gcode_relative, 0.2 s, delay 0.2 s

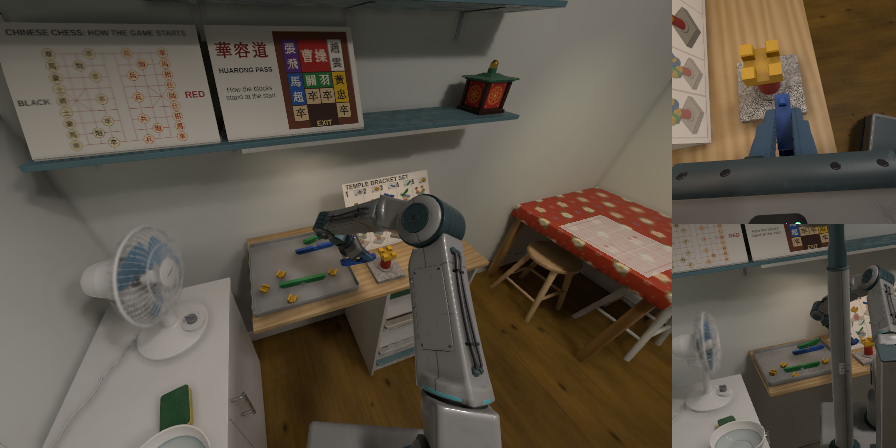R 647 79 125, 20 -63 -75, -95 -30 0, 15. Base. Camera 11 156 746, 80 5 -60, 6 -100 0

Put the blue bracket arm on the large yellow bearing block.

G91 G1 X19.9 Y-33.2 Z9.3 A0.1 B0.1 C1.2 S9.3
